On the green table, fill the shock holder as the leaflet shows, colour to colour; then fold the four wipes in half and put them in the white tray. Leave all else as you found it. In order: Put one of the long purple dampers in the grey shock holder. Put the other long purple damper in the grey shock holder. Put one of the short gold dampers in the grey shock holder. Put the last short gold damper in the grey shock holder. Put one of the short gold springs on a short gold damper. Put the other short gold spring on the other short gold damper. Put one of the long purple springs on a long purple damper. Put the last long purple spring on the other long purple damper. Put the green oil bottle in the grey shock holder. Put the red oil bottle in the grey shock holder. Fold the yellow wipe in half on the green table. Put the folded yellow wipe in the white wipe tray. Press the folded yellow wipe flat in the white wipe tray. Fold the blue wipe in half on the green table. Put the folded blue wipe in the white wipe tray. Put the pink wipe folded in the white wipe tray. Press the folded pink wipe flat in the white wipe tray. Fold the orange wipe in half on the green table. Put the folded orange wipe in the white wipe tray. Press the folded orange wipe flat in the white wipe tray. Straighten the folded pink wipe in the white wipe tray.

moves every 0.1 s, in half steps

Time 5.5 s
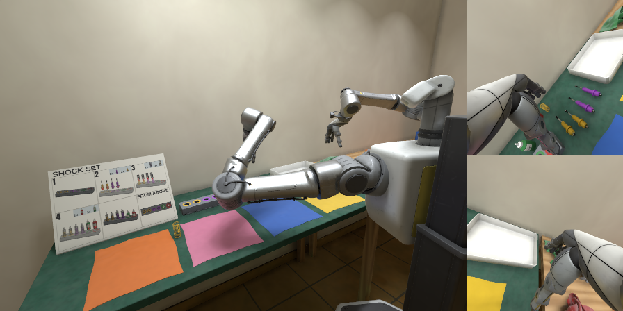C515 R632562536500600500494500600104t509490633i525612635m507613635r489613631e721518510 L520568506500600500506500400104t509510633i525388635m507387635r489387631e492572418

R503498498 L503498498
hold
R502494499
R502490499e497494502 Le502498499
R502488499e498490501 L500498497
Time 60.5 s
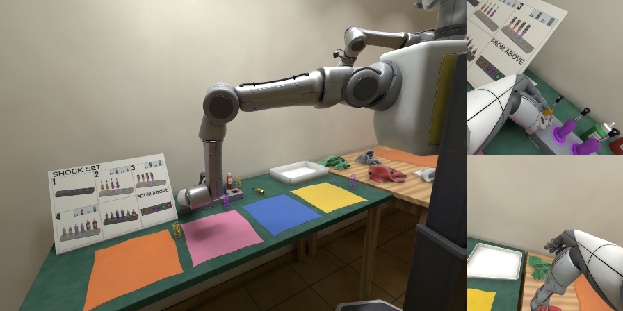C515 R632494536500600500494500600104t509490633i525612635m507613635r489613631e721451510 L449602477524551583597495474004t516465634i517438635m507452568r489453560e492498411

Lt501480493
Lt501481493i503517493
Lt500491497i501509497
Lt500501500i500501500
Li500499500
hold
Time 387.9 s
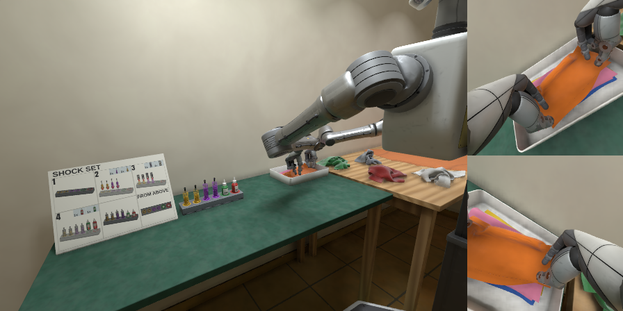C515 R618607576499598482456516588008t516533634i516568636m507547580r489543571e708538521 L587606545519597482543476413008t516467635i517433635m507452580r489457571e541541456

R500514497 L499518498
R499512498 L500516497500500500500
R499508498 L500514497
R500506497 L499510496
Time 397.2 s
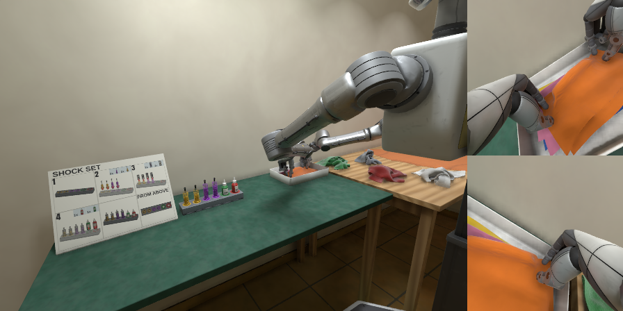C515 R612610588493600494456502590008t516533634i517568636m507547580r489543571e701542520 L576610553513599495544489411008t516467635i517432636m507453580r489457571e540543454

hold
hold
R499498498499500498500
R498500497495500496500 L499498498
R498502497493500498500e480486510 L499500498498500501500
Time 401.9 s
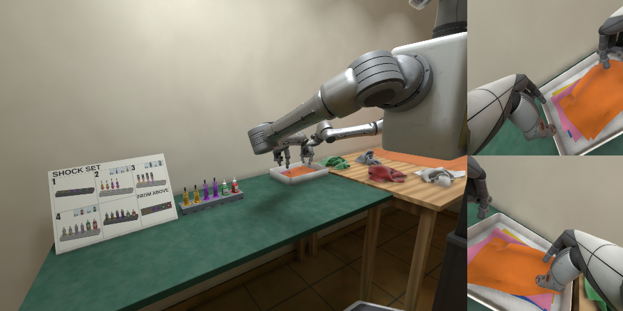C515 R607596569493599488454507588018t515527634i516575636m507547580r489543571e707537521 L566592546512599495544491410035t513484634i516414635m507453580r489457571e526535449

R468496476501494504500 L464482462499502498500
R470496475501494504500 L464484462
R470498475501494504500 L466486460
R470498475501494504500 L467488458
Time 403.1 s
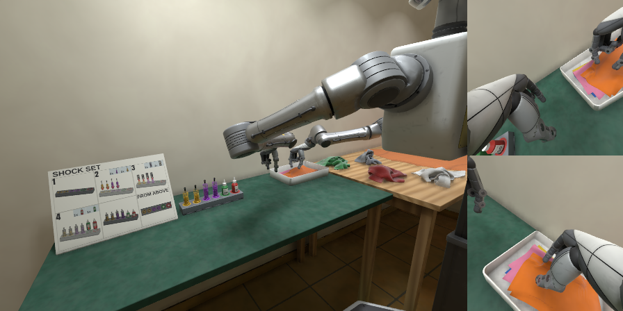C515 R586598553483597484433501575018t515527634i516575636m507547580r489543571e698542520 L545588519512599495543490410039t512487634i516411636m507453580r489457571e505530422

R472506476499484508500 L477496452501500502500
R475508476500484507500 L477496452
R476510478499486506500 L477496452
R480510480499490506500 L479498451
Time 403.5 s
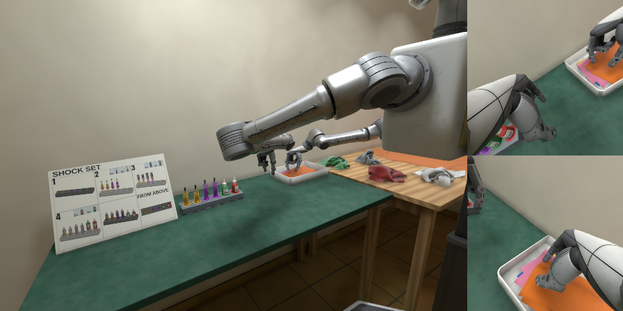C515 R580600549481596481425498567018t515527634i516575636m507547580r489543571e695543519 L540587509511599496543491410039t512487634i516411636m507453580r489457571e500529411

R481510481501492504500 L479500451
R484512482 L480498453e484484457
R488516484 L483498453e485482459
R492520486 L485498456e487484462
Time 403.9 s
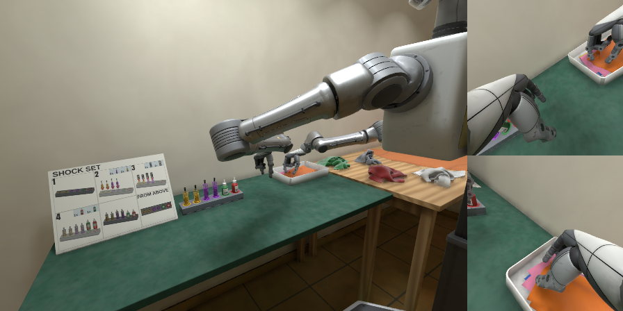C515 R576603545480596481424497565018t515527634i516575636m507547580r489543571e692545518 L535587498512599496543491410039t512487634i516411636m507453580r489457571e497525401

R493524488 L487500462e491488467
R496524491 L491500467e494492472
R497520492 L493500473e495492476
R498516494 L495500476e495490484
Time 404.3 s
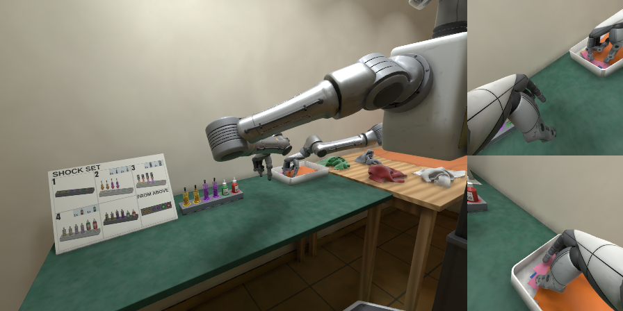C515 R574609543480596481424497565018t515527634i516575636m507547580r489543571e690549516 L532588492512599496543491410039t512487634i516411636m507453580r489457571e495523393

R501512494 L497500482e497496485
R502510496 L501500487e499498491
L500498493
hold
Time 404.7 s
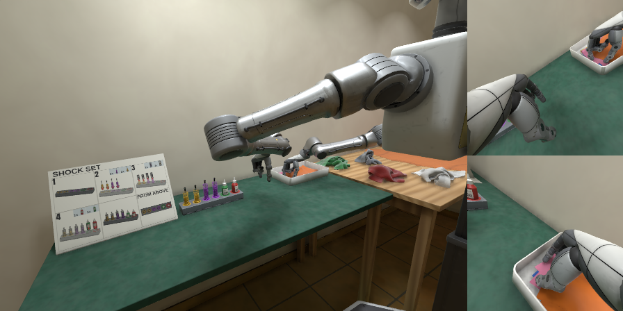C515 R574611543480596481424497565018t515527634i516575636m507547580r489543571e690550515 L532588490512599496543491410039t512487634i516411636m507453580r489457571e494522391

hold
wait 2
L504498499
R504498499 L507498500
hold
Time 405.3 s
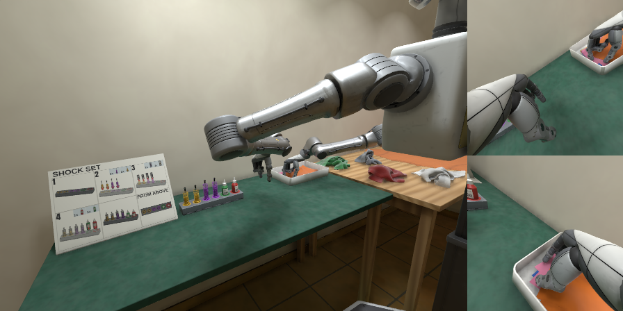C515 R574611543480596481424497565018t515527634i516575636m507547580r489543571e690550515 L532588490512599496543491410039t512487634i516411636m507453580r489457571e494522391

R503498500
hold
hold
R502500499
R502504499499500498500
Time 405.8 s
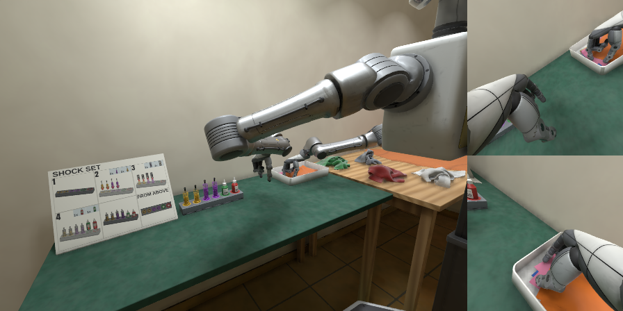C515 R574611543480596481424497565018t515527634i516575636m507547580r489543571e690550515 L532588490512599496543491410039t512487634i516411636m507453580r489457571e494522391

R502506499496502498500
R502504499496502498500
R502506499498502497500
R502506499
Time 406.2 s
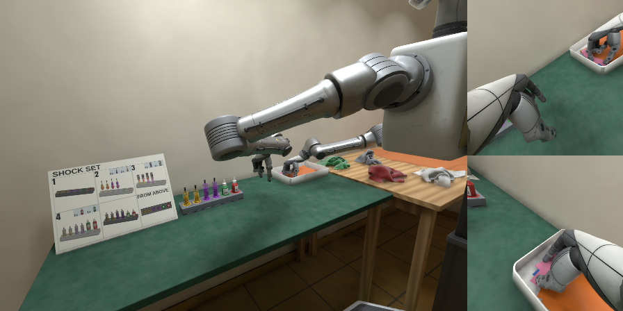C515 R574613543482596479425500566018t515527634i516575636m507547580r489543571e688550515 L532588490512599496543491410039t512487634i516411636m507453580r489457571e494522391

R500504497499502498500
R500502497499502498500
R502502499
hold
hold
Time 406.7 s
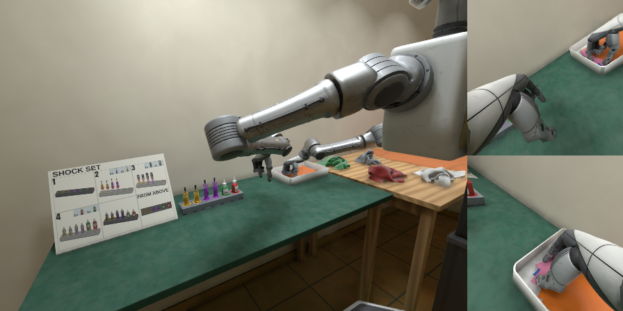C515 R574613543482596479425501567018t515527634i516574635m507547580r489543571e687550514 L532588490512599496543491410039t512487634i516411636m507453580r489457571e494522391

R505502496502490503500t501503500i500499500
R506502495505480506500t501506500i500495500
R508502494504478505500
R506502495501478502500t501505500i500495500
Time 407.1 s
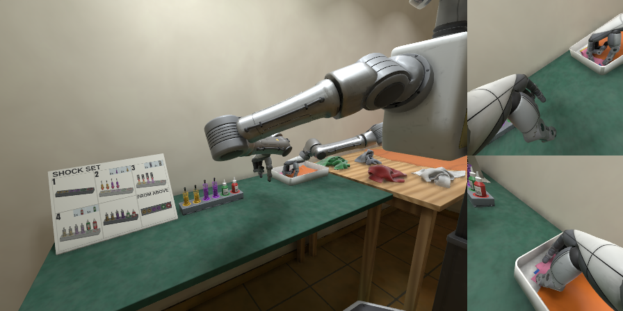C515 R575613542482596479418497558013t515530634i516571636m507547580r489543571e689548516 L532588490512599496543491410039t512487634i516411636m507453580r489457571e494522391

R504504495500476500500t501505500i500495500
R504504495500472500500i500495500e485454531
R504504495501468502500t501510497i502489497m500500499r500500499
R505504496500470503500t502521493i503479493m500500497r500500497
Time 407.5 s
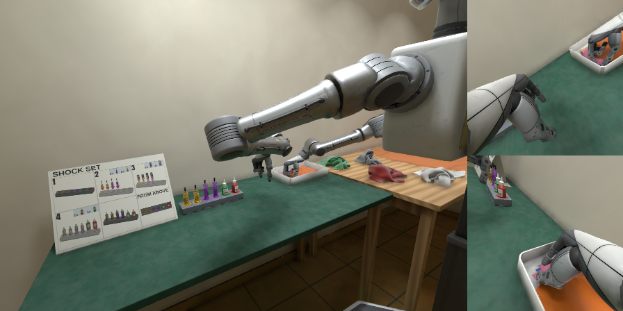C515 R575613541487596476408497540006t516534634i517565635m507547580r489543571e687539522 L532588490512599496543491410039t512487634i516411636m507453580r489457571e494522391

R504502499498480501500t503527490i504476490
Rt501521492m500500497r500500497
Rt501518493i503485493m500500497r500500497
Rt501514495i502488495m500500497r500500497
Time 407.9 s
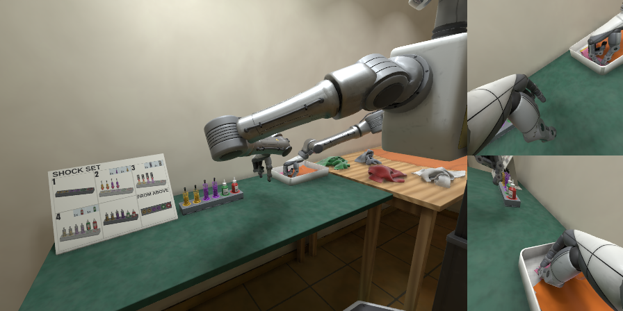C515 R575614541488596474405497532000t517542632i518558633m507547576r489543567e685535524 L532588490512599496543491410039t512487634i516411636m507453580r489457571e494522391

Rt500510497i501492497m500500497r500500497
Rt500506499i501496499m500500497r500501497
Rt500502500i500499500m500500497r500501497
R502494499t499500500i500501500m500500497
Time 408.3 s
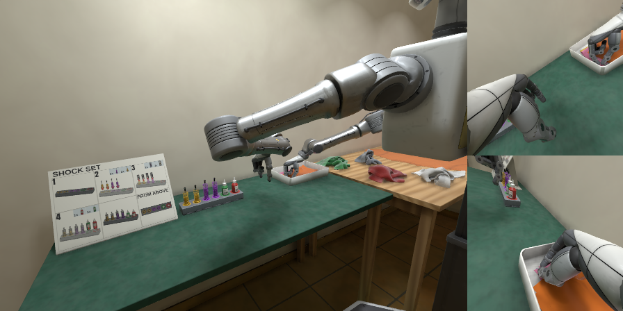C515 R575613541488596474405497532000t517542633i518558634m507548572r489544563e685535524 L532588490512599496543491410039t512487634i516411636m507453580r489457571e494522391

R502490499i499501500r500501499
R502490499t499499501i499502501m500500501r500501501
Rt499498501m500500503r500500503
Ri499502501m499500504r500499504
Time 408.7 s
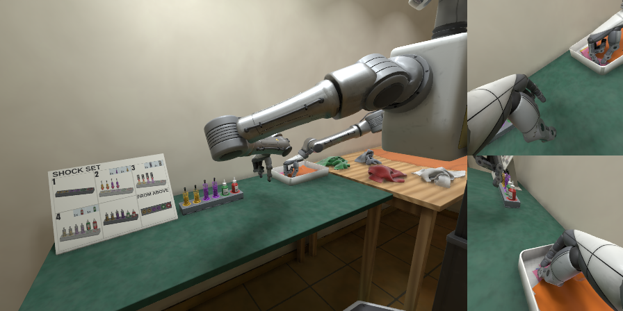C515 R575612541488596474405497532000t517541634i517560635m507547572r489545564e685534525 L532588490512599496543491410039t512487634i516411636m507453580r489457571e494522391

R503498498i500501500m499500504r500499504
hold
Rm500500502r500500502
Rt500498500i500502500m500500502r500500502
R502496499t499494500i499506501m500500502r500500503
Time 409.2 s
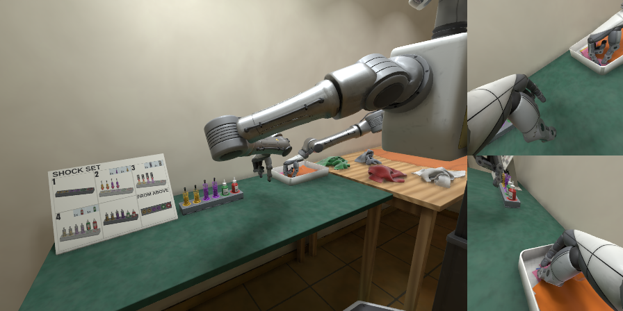C515 R575612541488596474405497532000t517540634i518562635m507547576r489544568e685534525 L532588490512599496543491410039t512487634i516411636m507453580r489457571e494522391

R502494499t499492500i499508501m500499504r500499503
R503494498m500500502
R504488499m500500502
R503482500
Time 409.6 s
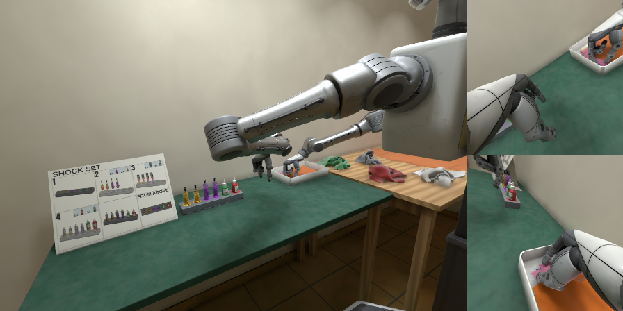C515 R575611541488596474405497532010t516532634i517569636m507547580r489543571e686533525 L532588490512599496543491410039t512487634i516411636m507453580r489457571e494522391

R503472500
R504466502
R507462502
R507462502e505474511
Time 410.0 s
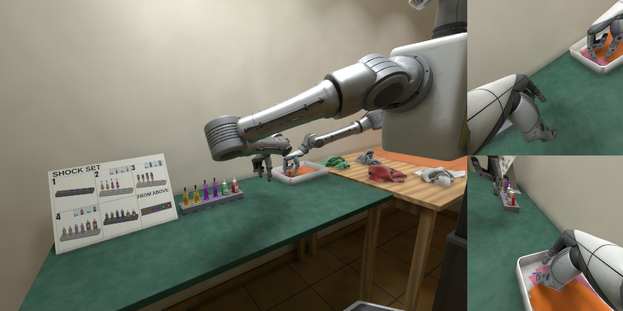C515 R576604542488596475405497532010t515532634i517569636m507547580r489543571e688530527 L532588490512599496543491410039t512487634i516411636m507453580r489457571e494522391

R507468502e504478509
R506478501e504486505
R504488499e500492503
Re496496501
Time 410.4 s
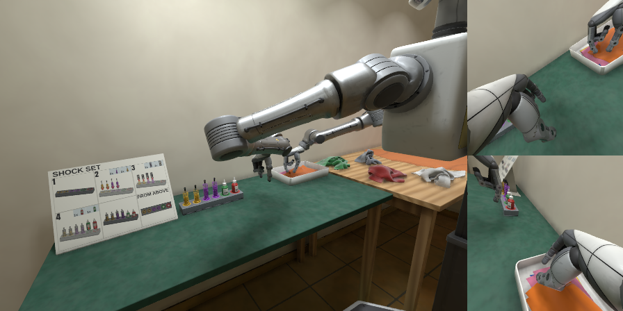C515 R577600542488596475405497532010t515532634i517569636m507547580r489543571e689527528 L532588490512599496543491410039t512487634i516411636m507453580r489457571e494522391

hold
hold
R502500499500508500500t500498501i500502500
R500500503502516499500t499495500i499506500
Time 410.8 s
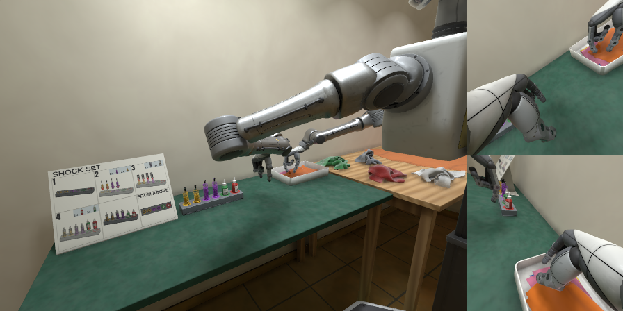C515 R576600543488596475407497536012t515531634i517570636m507547580r489543571e689527528 L532588490512599496543491410039t512487634i516411636m507453580r489457571e494522391

R496498505502522499500t499492500i500509500
R496498505500526500500t499492500i500509500
R496500505500528500500t499494500
R496500505503530500500
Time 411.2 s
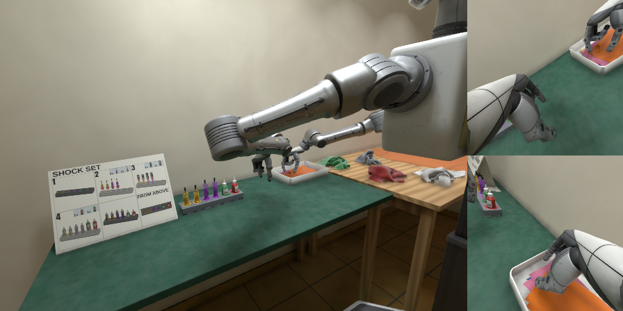C515 R575600545484596478415498553025t514522634i517580636m507547580r489543571e690534525 L532588490512599496543491410039t512487634i516411636m507453580r489457571e494522391

R495498506503530500500
R496500505503530500500
R496500505503530500500
R496500505503532500500
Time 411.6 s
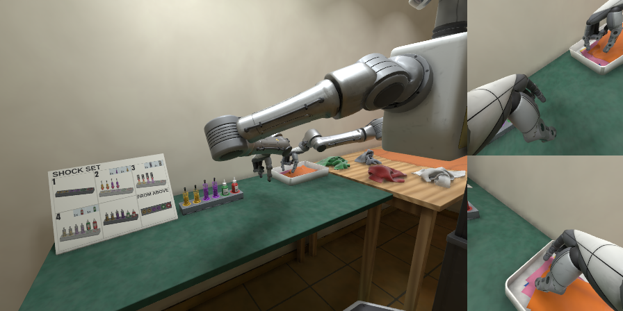C515 R573600546479596484430497571026t514522634i517580636m507547580r489543571e690543520 L532588490512599496543491410039t512487634i516411636m507453580r489457571e494522391

R498500504504532502500
R498502501504530502500e485528479
R498502501504530502500
R498504501504530502500
